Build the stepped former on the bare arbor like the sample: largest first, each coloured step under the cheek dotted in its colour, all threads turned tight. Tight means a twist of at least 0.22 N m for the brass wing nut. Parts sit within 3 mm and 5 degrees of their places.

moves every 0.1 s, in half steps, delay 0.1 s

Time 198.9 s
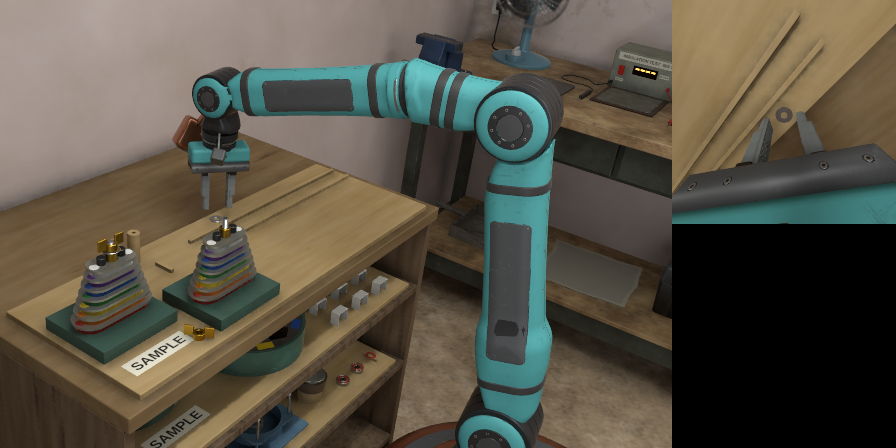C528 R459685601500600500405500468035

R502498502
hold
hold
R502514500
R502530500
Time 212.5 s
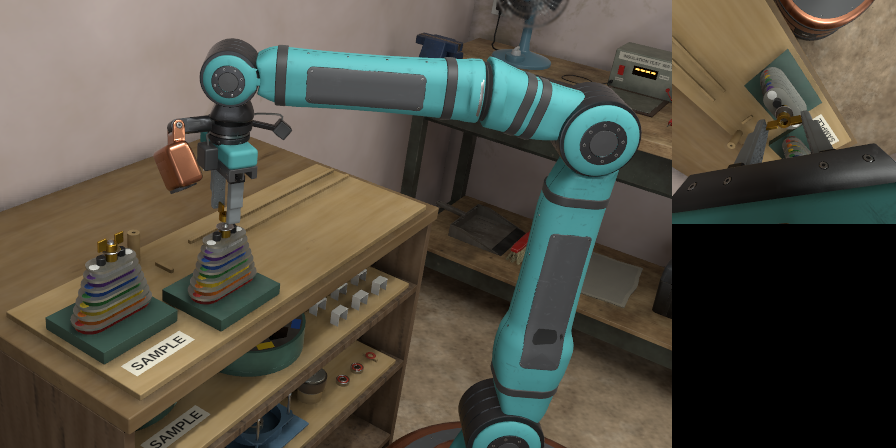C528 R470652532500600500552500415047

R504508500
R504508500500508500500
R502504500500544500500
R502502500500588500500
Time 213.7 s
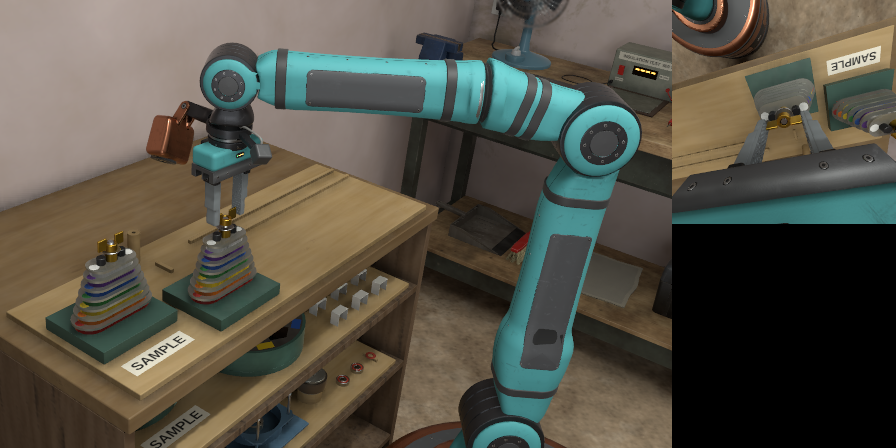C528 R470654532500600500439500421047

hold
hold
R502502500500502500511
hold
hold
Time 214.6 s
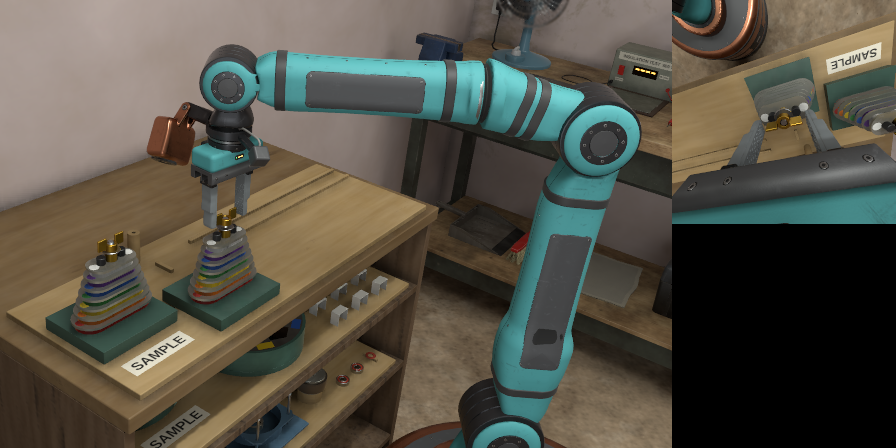C528 R470655532500600500438500422058

R542496504
R521498521500494500500
R489498527500488500500
R464498532500478500500
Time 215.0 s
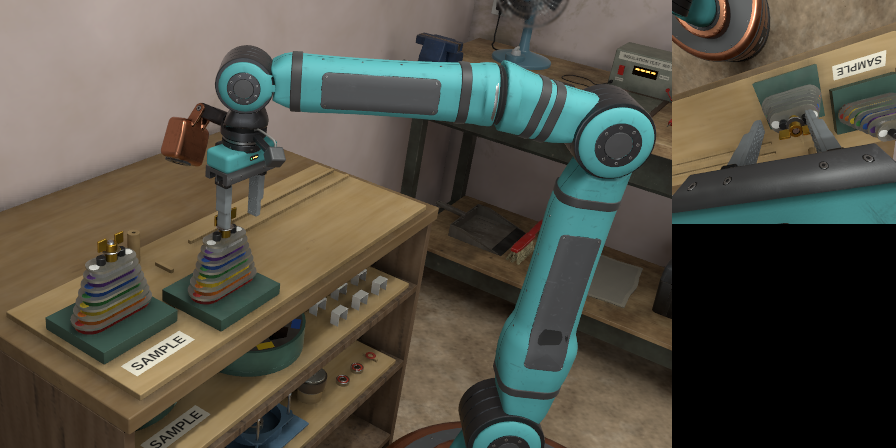C528 R476654532500600500439500421058

R454498538500470500500
R460498546500464500500
R474498551500462502500
R494498550500462502500
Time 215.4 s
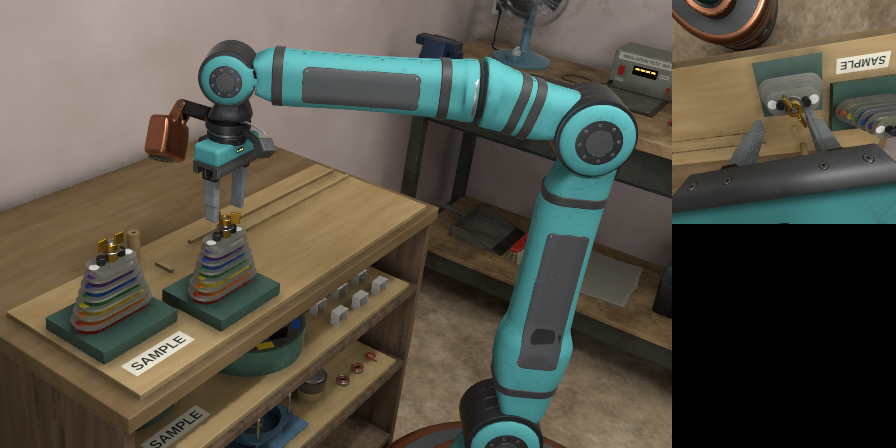C528 R469655539501600500453500412058

R514498543500462502500
R530498531500460500500
R541498516502460500500
R544498500502460500500
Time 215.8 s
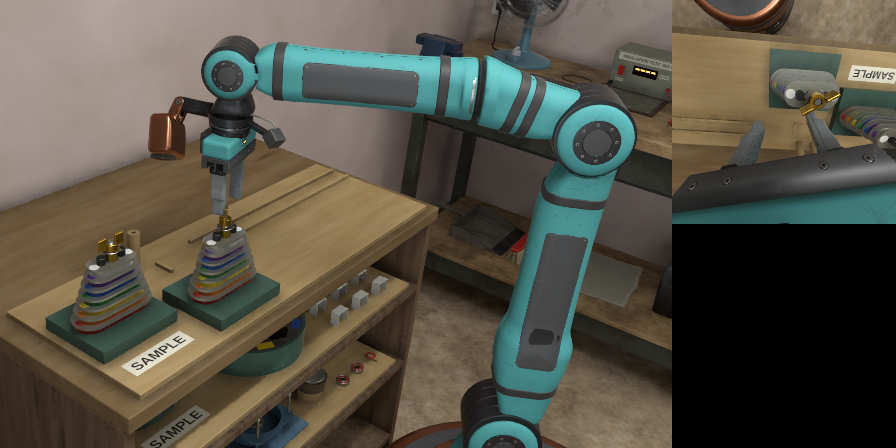C528 R470655545500600499473499404058

R543498484500460500500
R533498472500460500500
R516498461500460500500
R494498456500460500500
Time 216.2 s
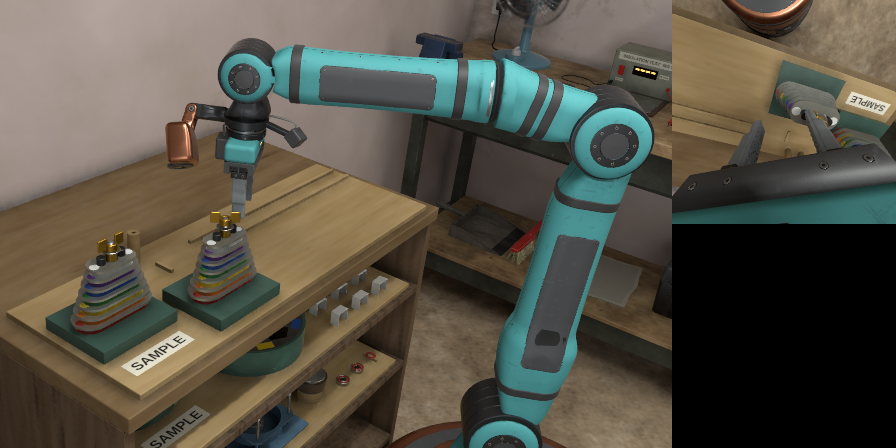C528 R476655543500600500495500400058

R474498455500460500500
R458498462500460500500
R445498473500460500500
R439498487498462500500
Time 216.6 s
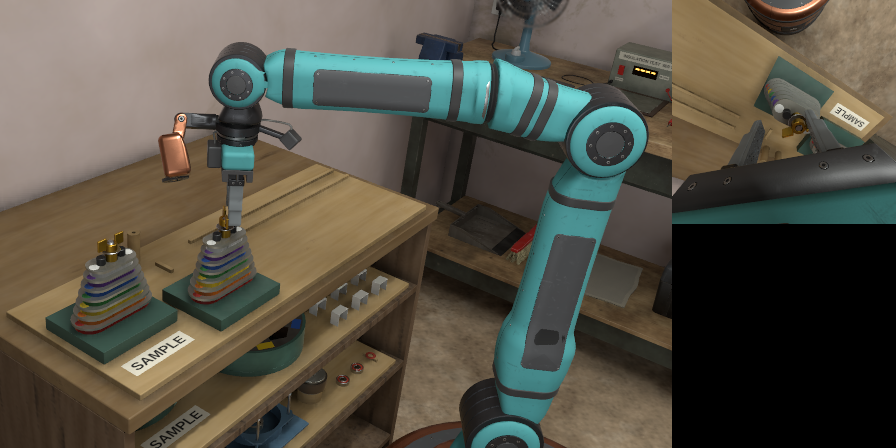C528 R472655536500600501518501402058

R438498501498462500500
R447498517498462500500
R463498530500462500500
R482498537500460500500
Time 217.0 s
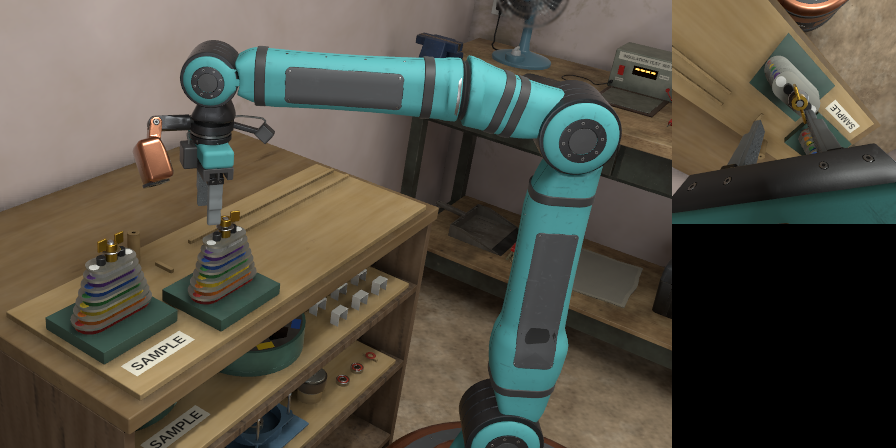C528 R462655536500600500539500408058

R502498542500460502500
R518498539500460502500
R534498530500462502500
R541498516500462500500
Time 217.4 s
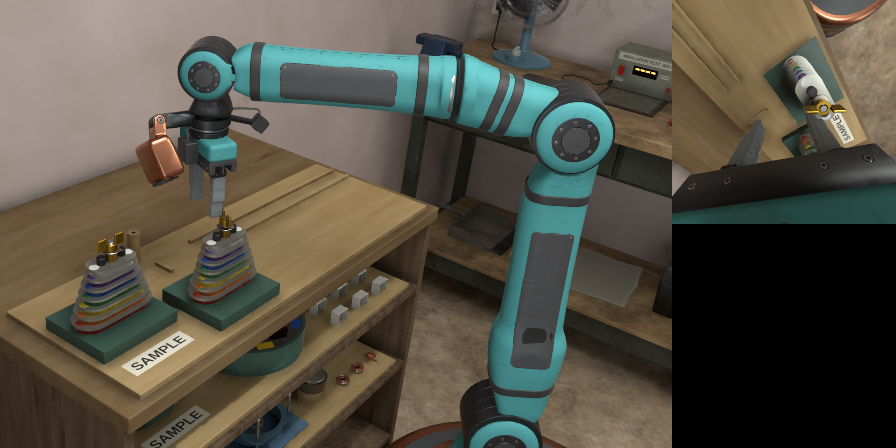C528 R462655542500600500558500419058

R544498498500460500500
R539498478502460500500
R528498461502460500500
R514498449500460500500
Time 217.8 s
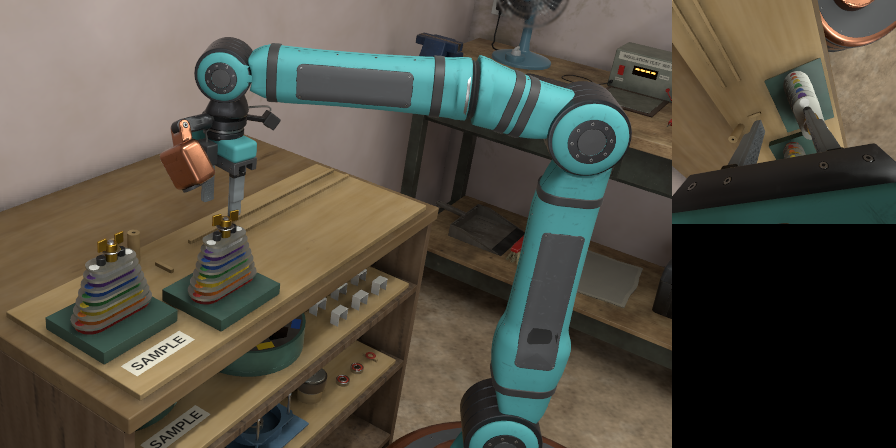C528 R467655542500600500575500433057

R499498442500460500500
R481498441500460500500
R467498446500460500500
R456498456500462500500
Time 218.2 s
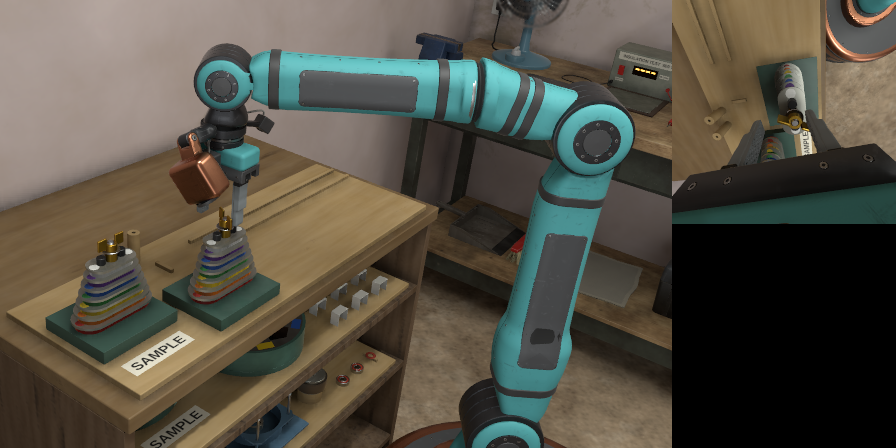C528 R467655533500600501588501452058

R453498474498462500500
R456498494498462500500
R463498514498460500500
R473498529500460500500
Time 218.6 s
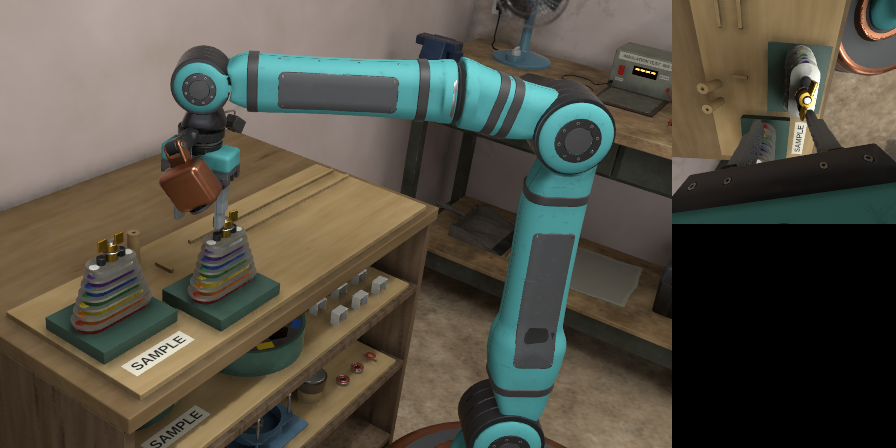C528 R459655529500600500596500472058

R488498541500460500500
R504498542500460500500
R522498539500460500500
R535498526500462500500
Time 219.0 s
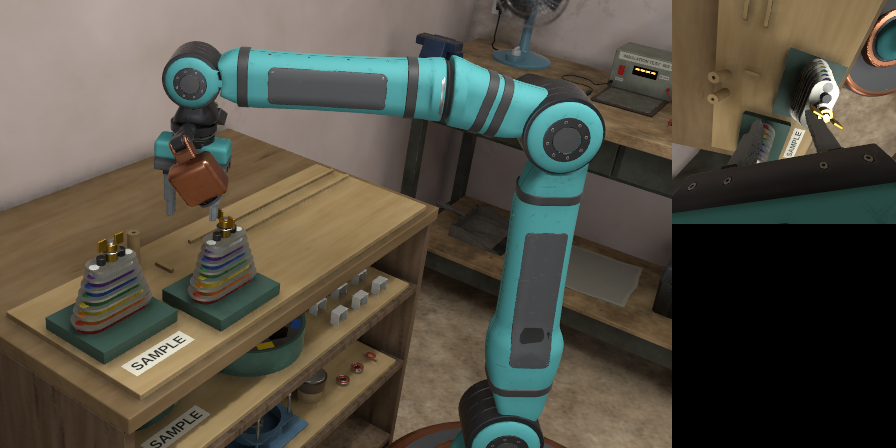C528 R457655535500600500600500495058

R545498510500462500500
R547496488500460502500
R547498470502460500500
R542496454502460500500
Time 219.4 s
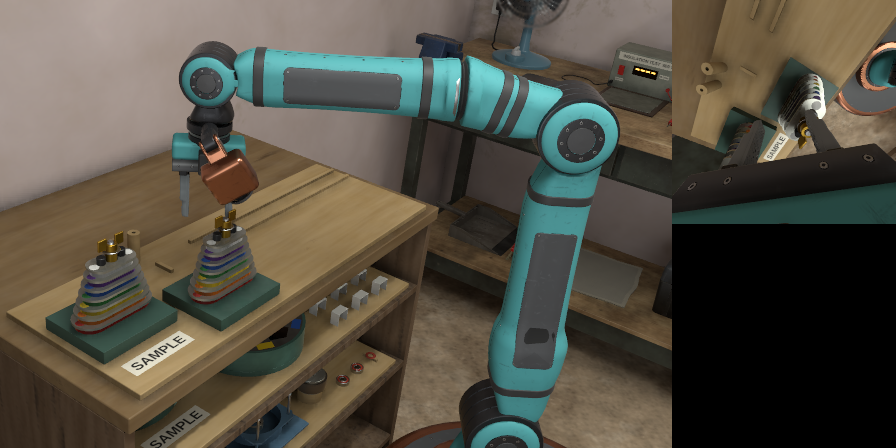C528 R463655536500600499599500517058

R531498442500460500500
R517498437500460500500
R501498438500462500500
R485498449500462500500
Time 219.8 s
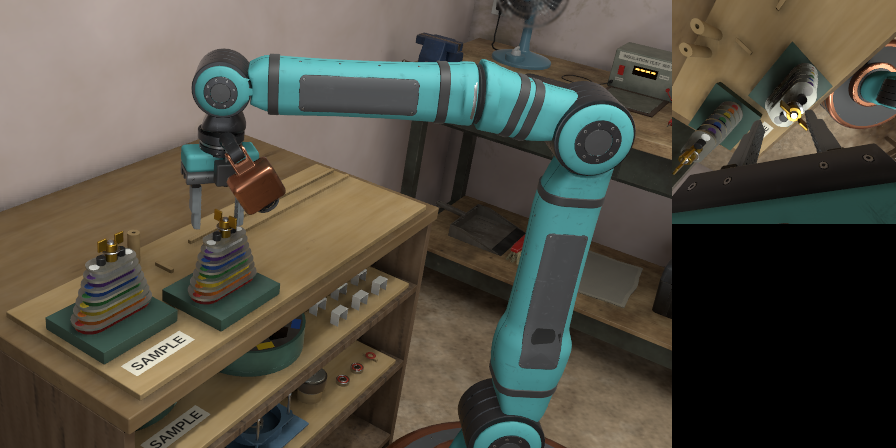C528 R467655527500600500592500538058

R472498463500462500500
R465498484498460500500
R460498500498460500500
R465498518498460500500
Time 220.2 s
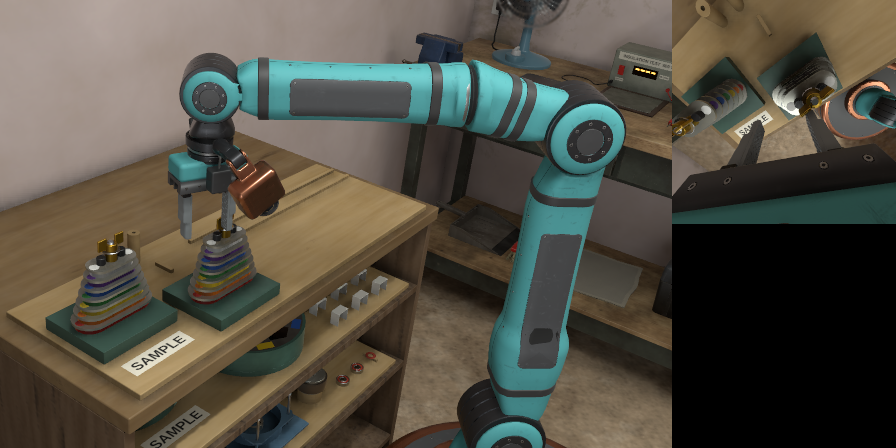C528 R463655522500600500582500558058

R473498531500460500500
R490498541500460500500
R508498542500460500500
R528498535500460500500
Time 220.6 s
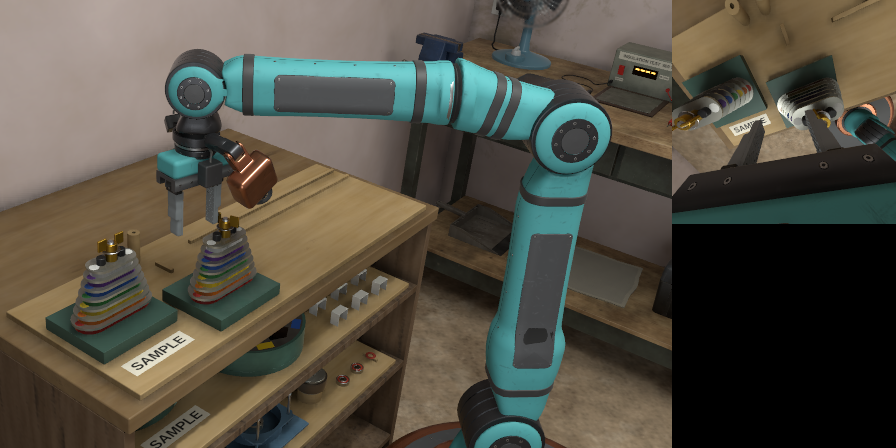C528 R459656526500600500567500574058

R545498524500460502500
R555498511502468502500
R562498497502480500500
R555498485
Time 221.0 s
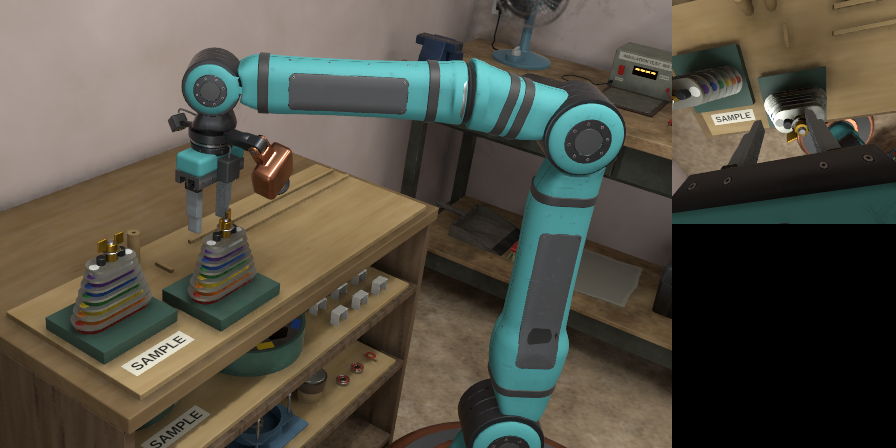C528 R465656530500600500550501587058

R541498482
R528496495500500500500
R519498513
R509498526
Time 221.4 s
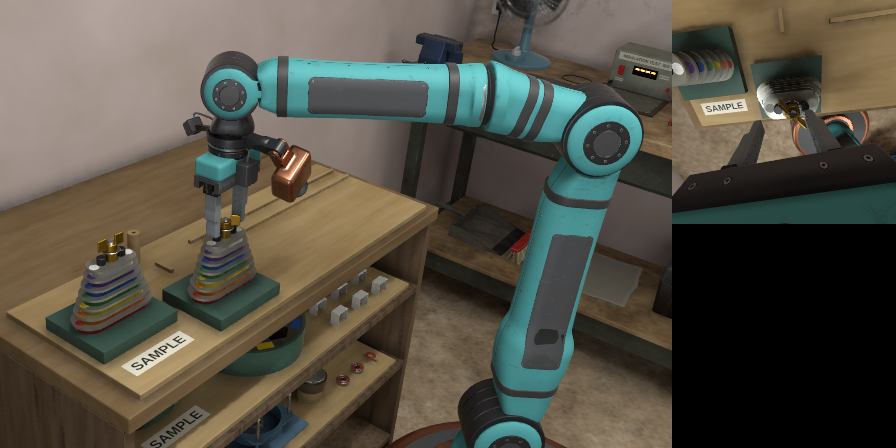C528 R471656528500600500548500588058

R497498526
R489496519
R490496510
hold
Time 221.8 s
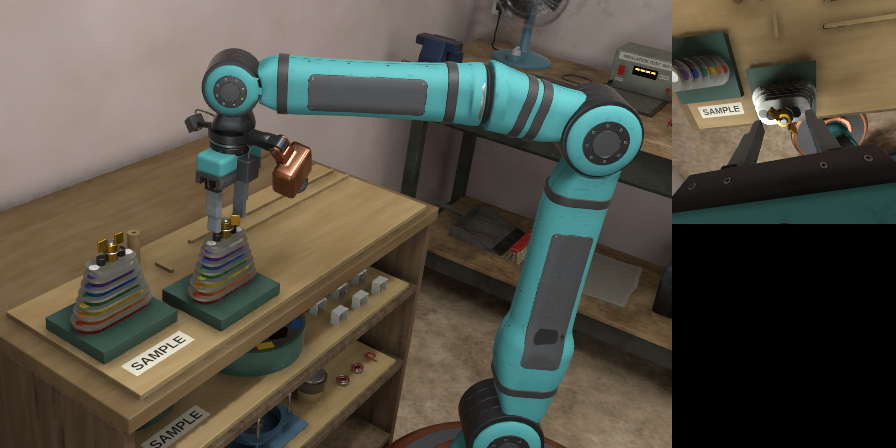C528 R470656532500600500548500588058

R502498502
R504498500500500500463
hold
R502498500
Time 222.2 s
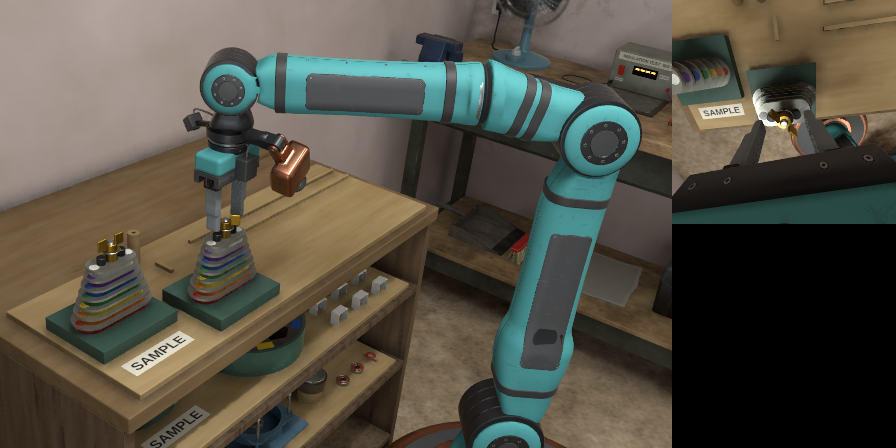C528 R470656532500600500548500588043

hold
hold
hold
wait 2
R504498500500544500497
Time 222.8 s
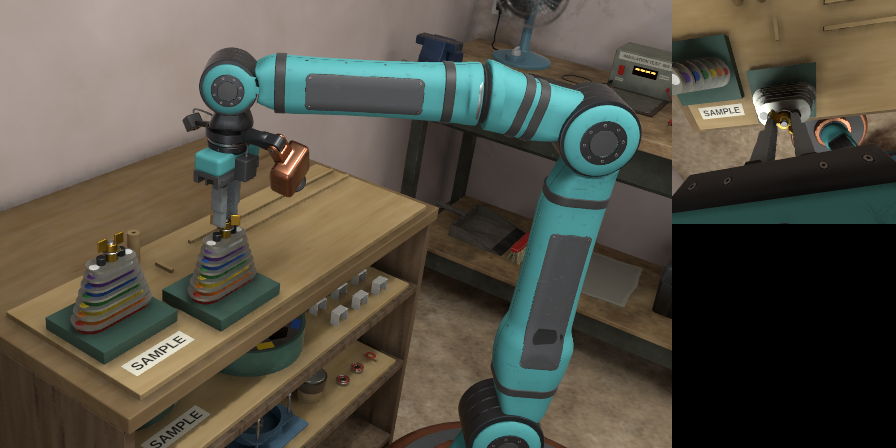C528 R470656532500600500548500588021

R504498500500586500496
R504498500500622500500
R502498500500634500500
R502498500500638500500
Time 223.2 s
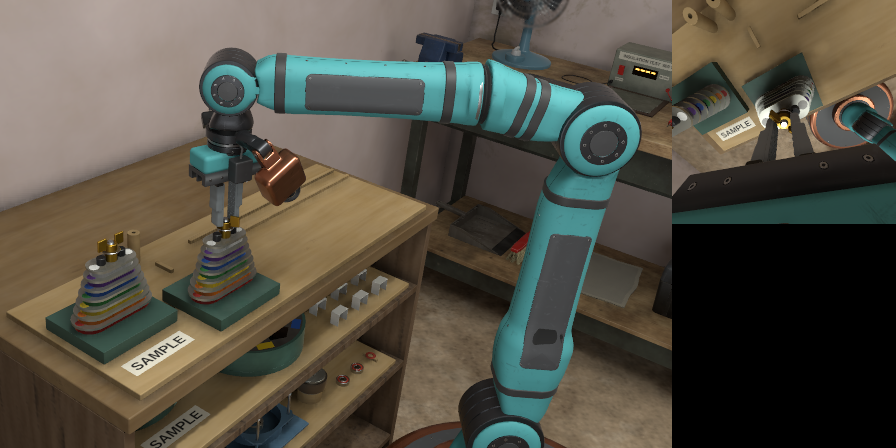C528 R470656532500600500581500558019

R502498500500640502500
R502498500500640502500
R502498500500632502500
R502498500498596502500
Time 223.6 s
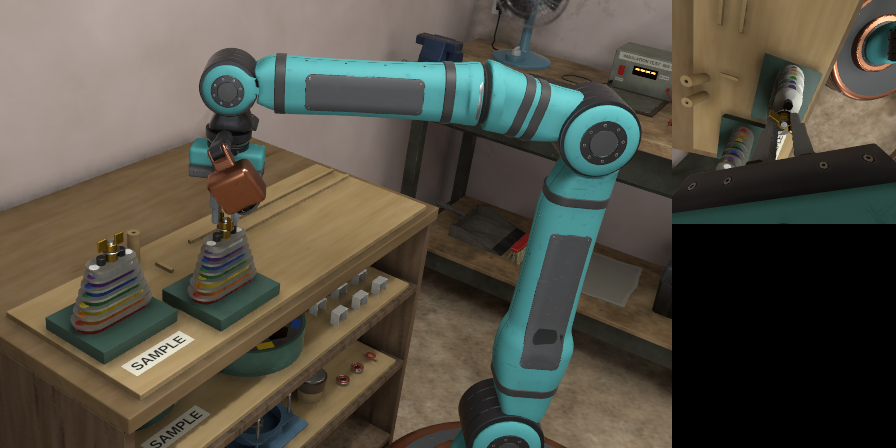C528 R470656532500600501599500484019

hold
hold
hold
hold
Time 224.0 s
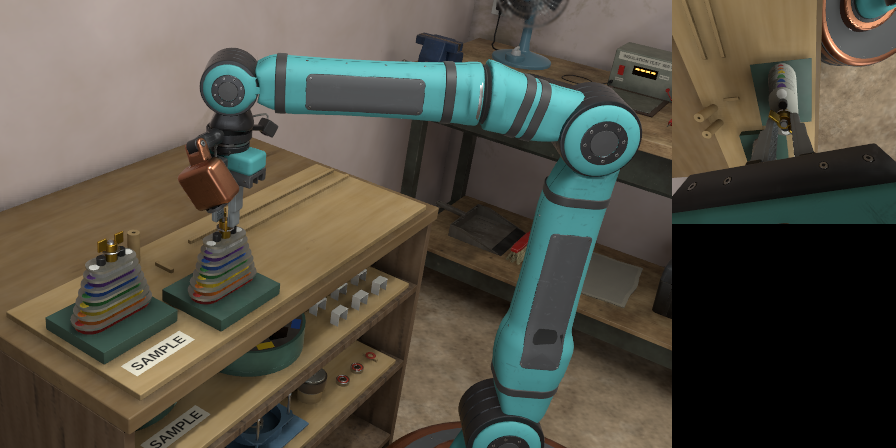C528 R470656532500600500589500454019

R502498500500500500500
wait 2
R502498500500544500500
R502498500500580500500
R502498500500580500500
hold
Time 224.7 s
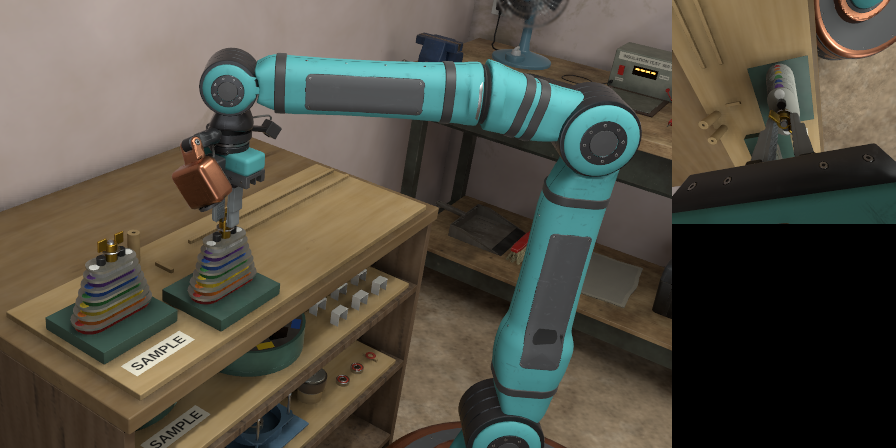C528 R470656532501600500579499439019

hold
hold
hold
hold
